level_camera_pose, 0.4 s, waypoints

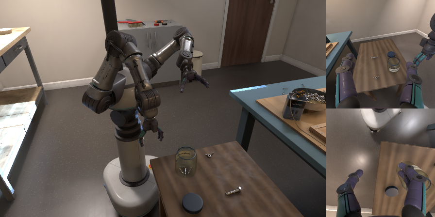R -53 505 590, 0 100 0, 88 0 48, 60, tips 0 -36 96, 8 35 97, -8 35 97. L 113 359 723, 16 32 -94, -98 18 -10, 83, tips 0 50 96, 8 -49 97, -8 -49 97. Camera 1293, -1 53 85, 100 2 0
R487626397500600500588500548060t500500500i500500500m500500500 L528590431516532406402518490083t500500500i500500500m500500500

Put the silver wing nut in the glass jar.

R502621400501600500600499501044t500509500i500491500m500491500
